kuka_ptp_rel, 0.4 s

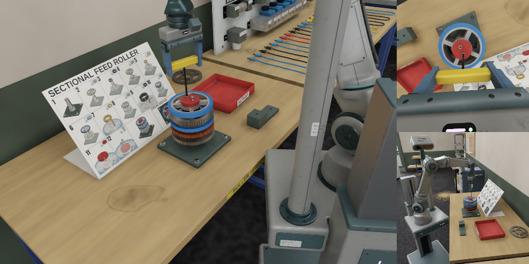R joints -43 18 36 87 -11 78 -141, 220 461 282, 0 0 -100, -66 75 0, 89. Torso joints 459. Base. Camera -630 281 682, 79 15 -59, 13 -99 -7

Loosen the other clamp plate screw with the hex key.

PTP_REL {A1 -3.54, A2 -0.76, A3 -4.46, A4 -1.46, A5 1.53, A6 1.50, A7 27.83}
GRIP(79.2)
